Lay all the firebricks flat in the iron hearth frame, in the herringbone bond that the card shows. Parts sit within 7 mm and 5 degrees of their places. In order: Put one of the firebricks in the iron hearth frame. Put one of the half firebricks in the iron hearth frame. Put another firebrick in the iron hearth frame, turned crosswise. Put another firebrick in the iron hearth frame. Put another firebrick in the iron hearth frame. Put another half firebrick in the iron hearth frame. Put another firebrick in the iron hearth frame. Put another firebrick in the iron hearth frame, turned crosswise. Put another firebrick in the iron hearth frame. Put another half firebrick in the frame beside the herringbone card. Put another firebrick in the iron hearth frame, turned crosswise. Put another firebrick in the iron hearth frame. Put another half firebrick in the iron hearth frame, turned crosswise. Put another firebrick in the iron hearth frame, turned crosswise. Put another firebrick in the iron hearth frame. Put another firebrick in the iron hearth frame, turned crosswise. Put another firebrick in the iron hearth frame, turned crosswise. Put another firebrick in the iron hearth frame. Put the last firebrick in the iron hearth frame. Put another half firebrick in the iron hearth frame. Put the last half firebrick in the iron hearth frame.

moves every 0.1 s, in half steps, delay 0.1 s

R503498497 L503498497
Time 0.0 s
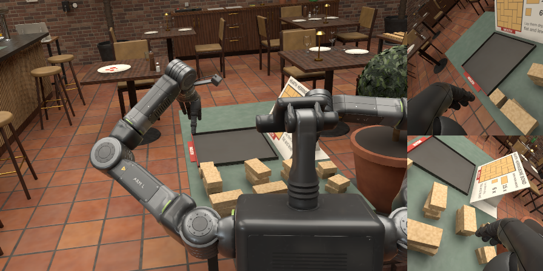C524 R567630509500600500511500599096t515488623i521606624m504606625r487607622l472604602e641594470 L484610538500600500489500401096t515512623i521394624m504394625r487393622l472396602e429606475

R501492496 L501490496
R501476496e499496504 L501476493e507500512
R501458493503500500500e496486504 L501456493503500500500e512492517
R501446493e496472499 L501444493e515478514
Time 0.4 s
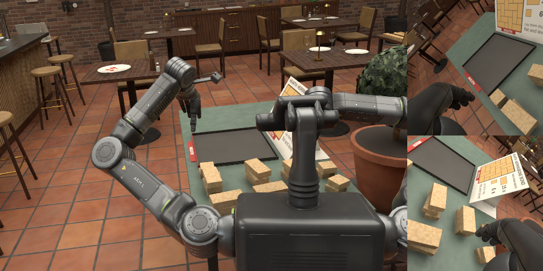C524 R567627508500600500511500599096t515488623i521606624m504606625r487607622l472604602e641594471 L483607538500600500489500401096t515512623i521394624m504394625r487393622l472396602e429606476

R501440493e496464493 L503438494e520468511
R501438499e493464493 L503438497e523468513
R503452500e496468493 L503452500e519472509
R501460501e497470494 L501458501e514472505
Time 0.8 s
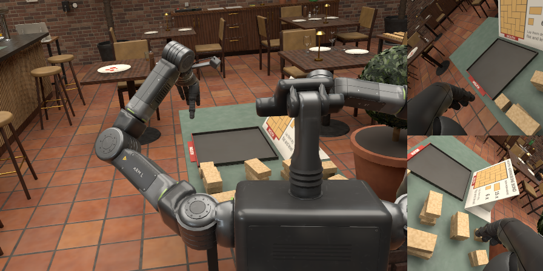C524 R566615508500600501511499599096t515488623i521606624m504606625r487607622l472604602e640587469 L483595537501600501489501401096t515512623i521394624m504394625r487393622l472396602e433601478

R503462500e498468493 L503462500e511472502
R501458499e498466493 L501456499e514470505
R501458499e498466493 L501458499e516472507
R503460500e496470496 L503460500e517476508
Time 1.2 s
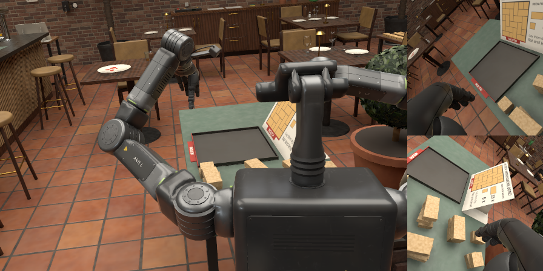C524 R566607508500600501511499599096t515488623i521606624m504606625r487607622l472604602e639578468 L483586537500600501489501401096t515512623i521394624m504394625r487393622l472396602e436594480

R501472501499500501500e499476499 L504474501499500501500e516484509
R501488501 L503488503e512500508
R503498500e501498501 Le507504507
hold
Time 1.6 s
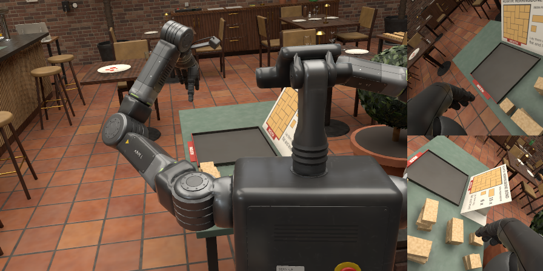C524 R567604509500600500511500599096t515488623i521606624m504606625r487607622l472604602e639576468 L484585538500600500489500401096t515512623i521394624m504394625r487393622l472396602e439593481

hold
hold
hold
B500502499
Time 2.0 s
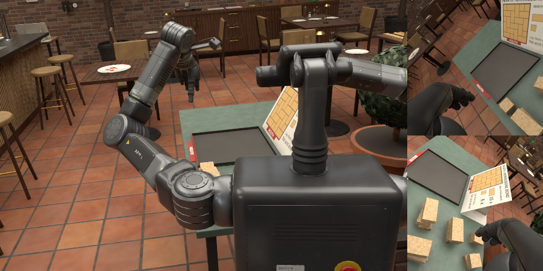C524 R567604509500600500511500599096t515488623i521606624m504606625r487607622l472604602e639576468 L484584538500600500489500401096t515512623i521394624m504394625r487393622l472396602e439592481

B500507495
B500514490
B500523485
B500531480
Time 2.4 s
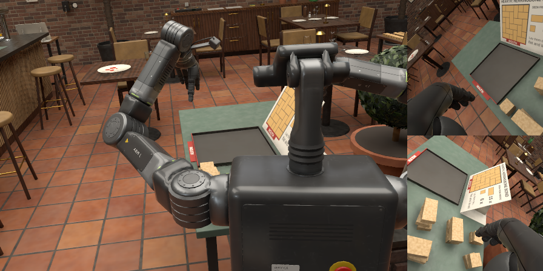C524 R565603508499600500514500599096t515488623i521606624m504606625r487607622l472604602e635576466 L483583540499600500487500401096t515512623i521394624m504394625r487393622l472396602e436592484

B500538475
B500544471
R499498499 B501550467
B501554463
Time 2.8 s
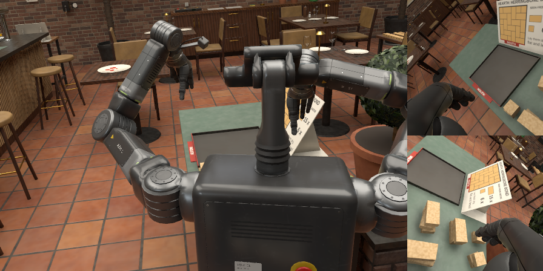C524 R555603508500600500522500598096t515488623i521606624m504606625r487607622l472604602e623576460 L476584547500600500479500402096t515512623i521394624m504394625r487393622l472396602e425592495

B502559460
B502562459
B502565458
B501567456
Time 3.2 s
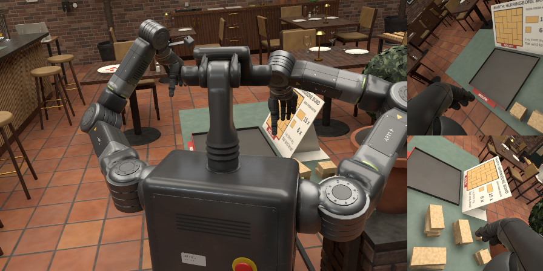C524 R544603510500600500532500595096t515488623i521606624m504606625r487607622l472604602e609576456 L469584556500600500468500405096t515512623i521394624m504394625r487393622l472396602e415592508

B501566456
B502566456
B502564457
B502562459
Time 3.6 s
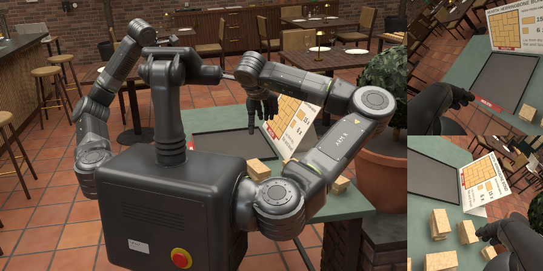C524 R530603513500600500544500590096t515488623i521606624m504606625r487607622l472604602e588576451 L461584569500600500457500410096t515512623i521394624m504394625r487393622l472396602e402592527

B501558461
B501553465
R503498494500500500500 B501548468
B501541472
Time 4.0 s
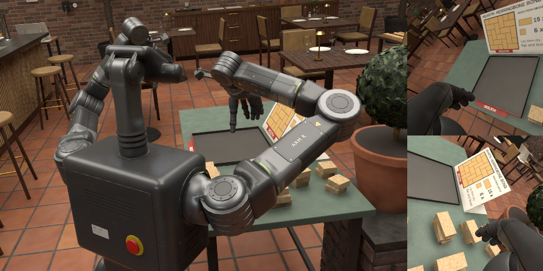C524 R519603518500600500553500585096t515488623i521606624m504606625r487607622l472604602e568576449 L457584580500600500447500415096t515512623i521394624m504394625r487393622l472396602e393592546

R504498496 B500535476
B500528482
B500521487
B500512492
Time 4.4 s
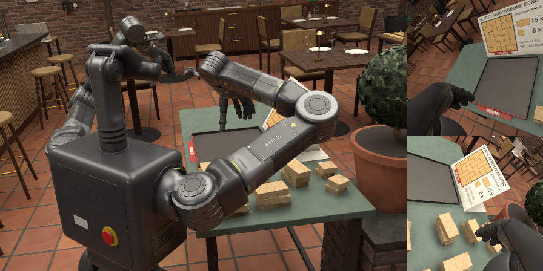C524 R513603521500600500559500581096t515488623i521606624m504606625r487607622l472604602e557576449 L455584587500600500442500419096t515512623i521394624m504394625r487393622l472396602e389592559

B500505496
B500505495
B501511489
B503519482
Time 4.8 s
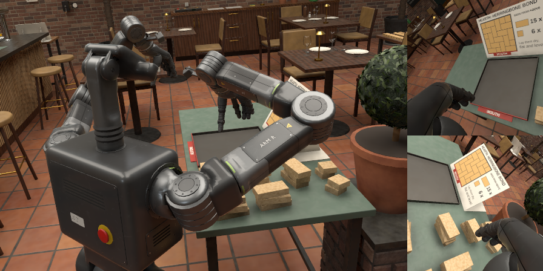C524 R513603520500600500560500580096t515488623i521606624m504606625r487607622l472604602e554576449 L456583588500600500440500420096t515512623i521394624m504394625r487393622l472396602e388592562

B505527475
B506535468
B507541462
B508547456
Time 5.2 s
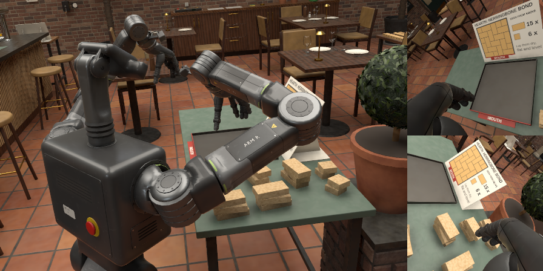C524 R509603524500600500566500575096t515488623i521606624m504606625r487607622l472604602e546576449 L459584596500600500434500425096t515512623i521394624m504394625r487393622l472396602e389592573

B510551451
B511557446
B512560443
B512562441
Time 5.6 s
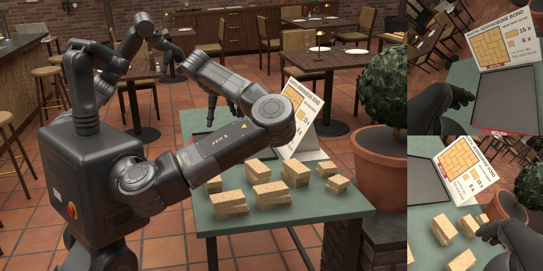C524 R505603530500600500578500563096t515488623i521606624m504606625r487607622l472604602e528576450 L467584609500600500422500437096t515512623i521394624m504394625r487393622l472396602e395592600

B513565439
B513566437
B513565438
B513564440
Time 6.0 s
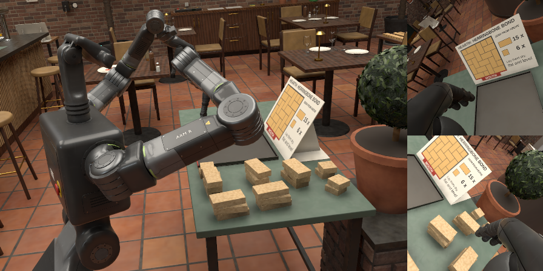C524 R501603538500600500588500547096t515488623i521606624m504606625r487607622l472604602e510576455 L478584623500600500412500452096t515512623i521394624m504394625r487393622l472396602e406592627

B512562442
B512559444
B511555448
B510551452
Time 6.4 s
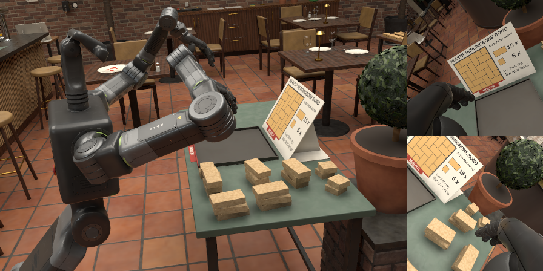C524 R500603545500600500595500532096t515488623i521606624m504606625r487607622l472604602e494576462 L491584633500600500406500467096t515512623i521394624m504394625r487393622l472396602e421592648

B508545457
B507539463
B505533469
B504525476
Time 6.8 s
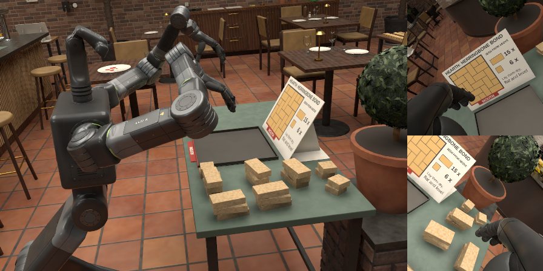C524 R500603550500600500598500522096t515488623i521606624m504606625r487607622l472604602e484576468 L501584638500600500402500478096t515512623i521394624m504394625r487393622l472396602e433592662

B503518483
B502510491
hold
hold
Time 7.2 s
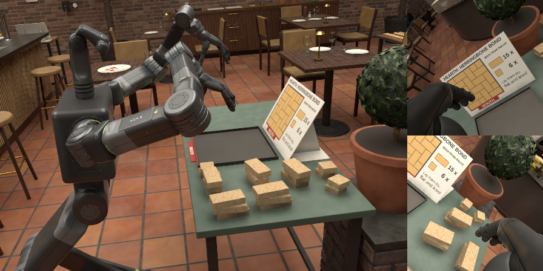C524 R500603552500600500598500518096t515488623i521606624m504606625r487607622l472604602e482576470 L504584640500600500402500481096t515512623i521394624m504394625r487393622l472396602e436592665

hold
hold
hold
hold
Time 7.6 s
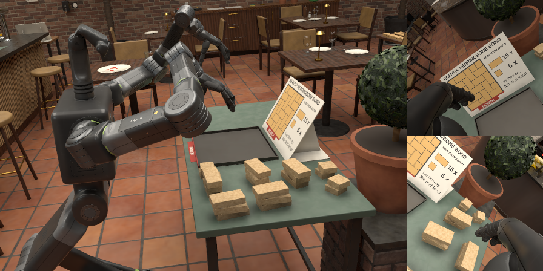C524 R500603551500600500598500518096t515488623i521606624m504606625r487607622l472604602e482576470 L504584639500600500402500481096t515512623i521394624m504394625r487393622l472396602e436592665

hold
hold
hold
Lr500501500
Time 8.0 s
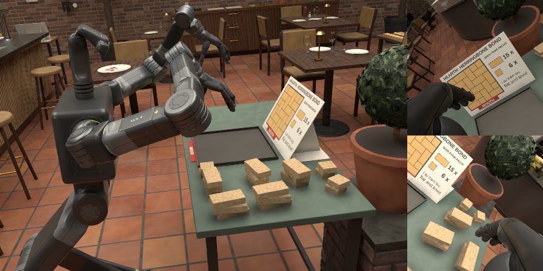C524 R500603551500600500598500518096t515488623i521606624m504606625r487607622l472604602e482576470 L504584639500600500402500481096t515512623i521394624m504394625r487393622l472396602e436592665

Li501500500m501500500r500518501l500505503
Li502500500r500547490l503533506
Li502500500m502500500r502562461l507560489
Lr503543450l507557460
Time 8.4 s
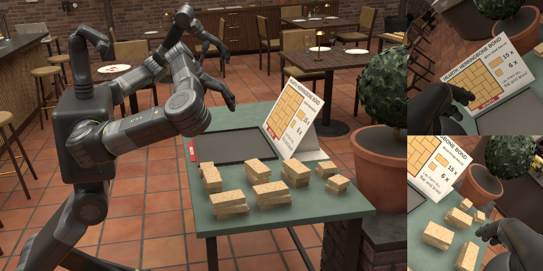C524 R500603551500600500598500518096t515488623i521606624m504606625r487607622l472604602e482576470 L504584640500600500402500481096t515512623i523395624m505394625r488443609l476432607e436592665

Lr502517459l502528455
Lr501502481l501504470
Ll501499492
Lt500498501i501505501m500502500r500500497l501500496
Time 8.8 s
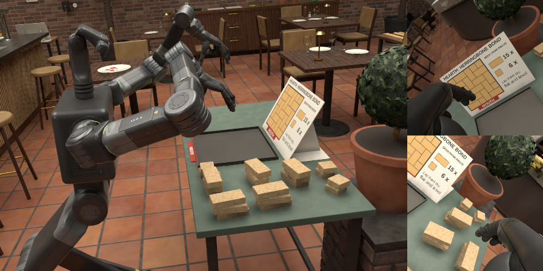C524 R500603551500600500598500518096t515488623i521606624m504606625r487607622l472604602e482576470 L504584639500600500402500481096t515512623i523394624m506394625r490460568l478461562e436592665

R497498492 L497494486t500493501i501511501m500508500e497490500
R495498485500498500500 L495494470t500489501i500513501m500512500e497480500
R490498469500496500500 L492514444t500493501i500505500m500512500e490480505
R489500457500492500500 L490544420t500495500i500503500m500505500
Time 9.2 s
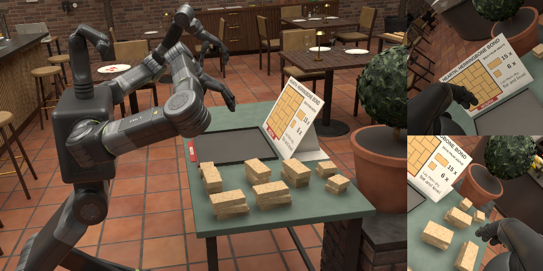C524 R499604549500600500598500520096t515488623i521606624m504606625r487607622l472604602e481577468 L503585635500600500402500481081t515502624i524407626m506405625r490460566l479461560e435590666

R487494441501490499500 L487568400t500499500i500499500m501500500
R485500431500488500500 L487588394t500492501i500504500m500502500r500500499l500500499e497496503
R482498423500488500500 L488592396t500499500i500501500m500502500r500500501l500500499e500496500
R480498416500488500500 L485592399t500495500i500502500m500503500r499500500e517506488
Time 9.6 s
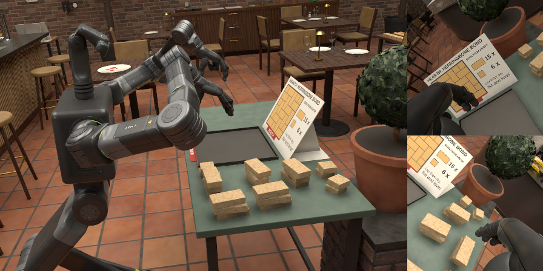C524 R497603538500600500597500526096t515488623i521606624m504606625r487607622l472604602e478578458 L501598617500600501402500481075t515498625i524409626m506408625r490460566l479461559e436591665

R479500412500486500500 L485596399499502501500t500487500i500506501m500507500r500500498l500500498
R480496407500484500500 L488594401t500501500i500501500m500501500r500499500l500500501
R478500406499484501500 L487602403t500504500i500498500m500498500r500500501
R478498406499486501500 L488598404i500496499
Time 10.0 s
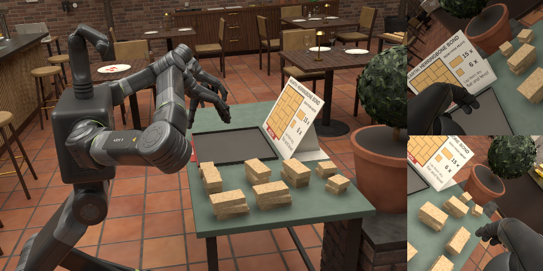C524 R492603518500600500593499537096t515488623i521606624m504606625r487607622l472604602e466586436 L498620595500600500402500482070t515495625i524411626m506411625r490459566l478461559e444597659

R477498410500486500500 L487598406
R477498413500486500500 L488602407e550544443
R480498421500486500500 L487602411e546546442
R482498428499488501500 L487602411499502499500e543550436
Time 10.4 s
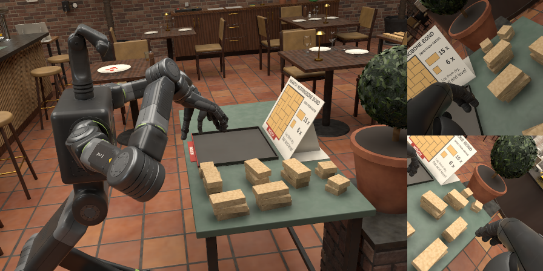C524 R489604503500600500590499544096t515488623i521606624m504606625r487607622l472604602e454591425 L497638579500600500402500482074t515498625i524409625m506409625r490460566l478461560e452604651

R485498440499490501500 L487604414
R487496449500492500500 L489604421
R490496464500494500500 L491592439
R492498476500496500500 L494570459
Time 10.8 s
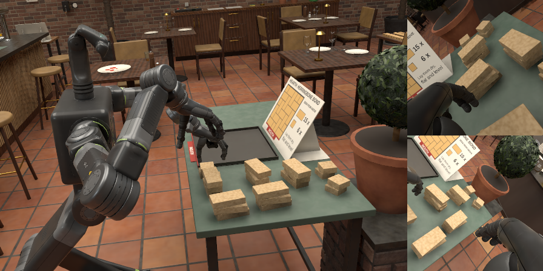C524 R486603490500600500586499551096t515488623i521606624m504606625r487607622l472604602e440597416 L494661560500600500402500483074t515498625i524409625m506409625r490460566l478461560e460618635

L497540480
R497498500
hold
hold
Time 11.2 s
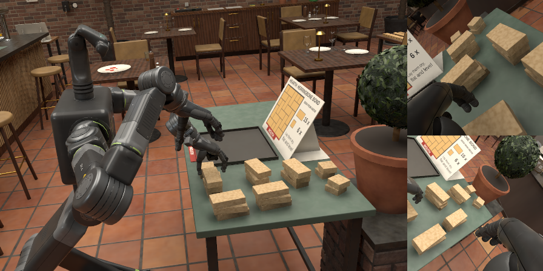C524 R486604488500600500586500552096t515488623i521606624m504606625r487607622l472604602e438597415 L494666558500600500402500483074t515498625i524409625m506409625r490460566l478461560e460621633

hold
hold
hold
R497496503 L497496503
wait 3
